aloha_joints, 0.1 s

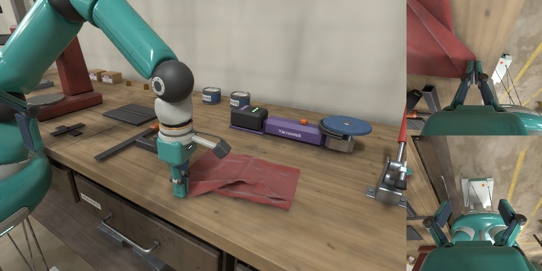R joints -36 43 63 -16 86 39, 494 42 205, 0 0 -100, 0 -100 0, 96. L joints 9 36 89 -27 55 13, 531 319 15, 0 3 -100, 12 -99 -3, 2. Torso joints 525. Camera 809 -7 346, -50 75 -43, 83 56 -1
[0.166, 0.621, 1.552, -0.464, 0.960, 0.225, 0.02, -0.633, 0.752, 1.099, -0.280, 1.506, 0.682, 1.00, 0.525]

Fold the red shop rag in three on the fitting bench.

[0.178, 0.624, 1.548, -0.460, 0.958, 0.209, 0.00, -0.634, 0.755, 1.093, -0.280, 1.510, 0.681, 1.00, 0.524]
